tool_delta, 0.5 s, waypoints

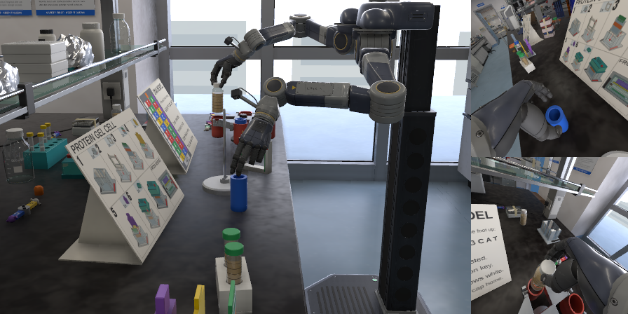R -72 311 2133, -32 94 -12, -61 -11 78, 27, tips 14 26 124, 23 68 125, 5 68 125, -10 43 56, -22 42 51. L 9 422 1352, -32 95 1, 21 6 98, 63, tips 15 -8 124, 23 -86 126, 6 -85 125, -10 -40 66, -22 -40 59. Base. Camera 545, 0 28 96, 100 0 0

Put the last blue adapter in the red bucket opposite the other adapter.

R495497516500500500485t504541481i498480493m500478490r500500500l500500500 L493501519500500501487t500492500i500506500m500507500r500500500l500500500 B500500500
